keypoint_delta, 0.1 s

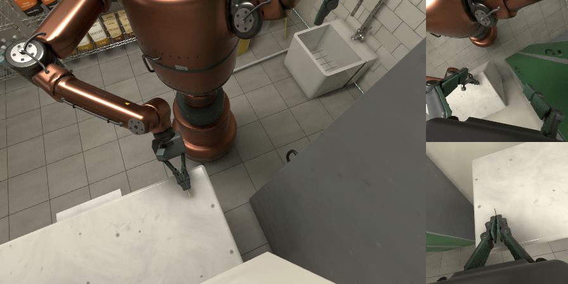R -111 721 142, 27 71 -65, -93 0 -38, 3. L 109 258 362, 0 100 0, 92 0 -39, 138. Camera 777, -2 92 38, 100 2 0

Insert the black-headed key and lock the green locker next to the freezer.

R539460518495501499504501502 L500500500
